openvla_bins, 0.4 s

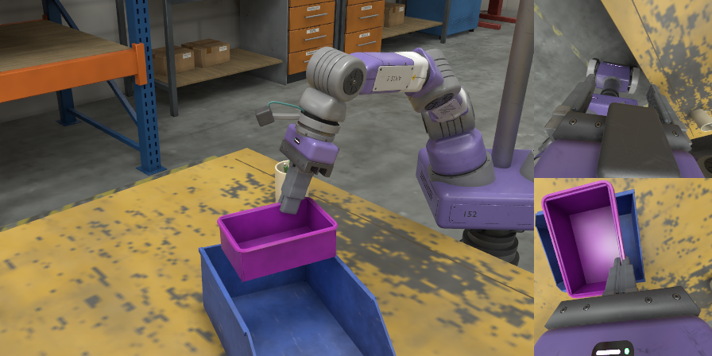R 35 43 954, -32 90 29, -38 -40 83, 2. L 549 -36 1018, 0 90 43, -100 -2 4, 94. Camera 648, 0 -90 -43

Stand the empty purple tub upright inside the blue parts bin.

127 180 152 128 128 128 0 128 128 128 128 128 128 255
